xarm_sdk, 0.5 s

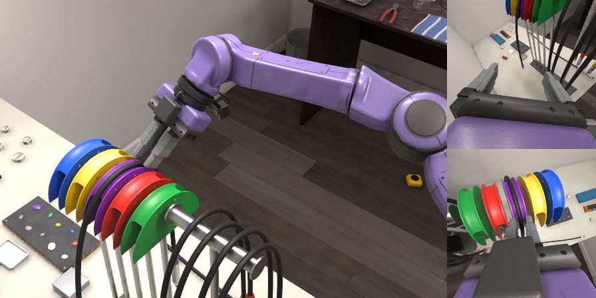R 695 -230 1259, 34 59 -74, 94 -29 20, 21. L 516 90 1198, 73 -52 -45, -68 -59 -42, 94. Camera 205 318 1916, 39 -64 -66, -85 -52 0
right.set_servo_cartesian([694.6, -229.9, 1258.6, 164.8, -40.4, 82.5])
right.set_gripper_position(187)
left.set_servo_cartesian([516.2, 90.1, 1198.2, -136.5, -52.1, -85.9])
left.set_gripper_position(850)

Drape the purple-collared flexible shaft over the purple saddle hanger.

right.set_servo_cartesian([674.9, -264.2, 1306.1, 164.9, -40.4, 82.5])
right.set_gripper_position(519)
left.set_servo_cartesian([516.2, 90.2, 1198.2, -136.4, -52.1, -85.9])
